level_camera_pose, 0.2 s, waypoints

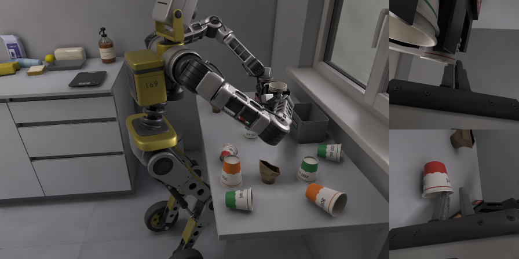R 259 627 1214, -43 50 75, -9 -85 52, 20. L 334 544 1441, 34 51 79, -92 2 38, 5. Base. Camera 1431, -2 51 86, 100 4 0
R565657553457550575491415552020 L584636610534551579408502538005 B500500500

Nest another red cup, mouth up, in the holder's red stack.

R564658555457550575492415552020 L584639610534550580408501539000
